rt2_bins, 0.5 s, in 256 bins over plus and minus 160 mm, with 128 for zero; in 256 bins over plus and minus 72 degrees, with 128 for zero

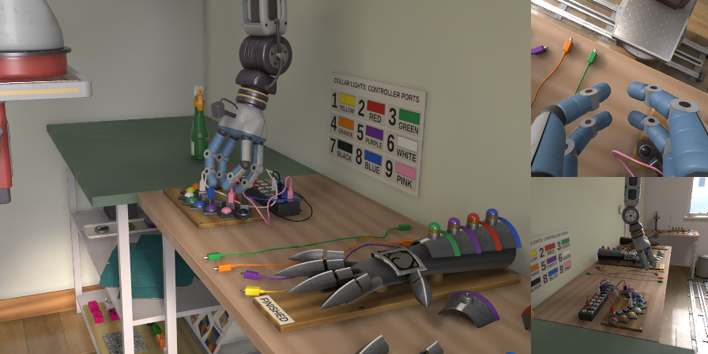R 494 -38 116, -35 -11 -93, -43 90 5, 16, tips 18 -16 146, 18 16 147, -18 17 146, -18 -17 146. Base. Camera 81 -1144 451, 39 88 -26, 92 -40 1

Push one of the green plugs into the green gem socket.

0 121 101 118 115 155 106 221 128 128 128 128 128 128 128 128 128 128 128 128 128 128 128
